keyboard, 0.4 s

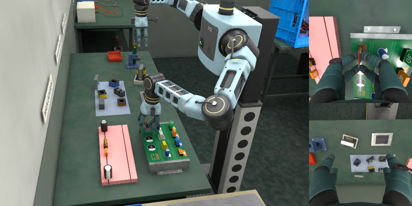R -51 549 1521, 0 100 0, 19 0 -98, 112, tips 19 -66 131, 19 66 131, -19 66 131, -19 -66 131. L 3 760 1035, -9 100 -1, 98 9 19, 0, tips 19 5 130, 19 -7 130, -19 -6 130, -19 4 130. Base. Camera 826, 2 52 85, 100 -4 0

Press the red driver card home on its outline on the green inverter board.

L> f6
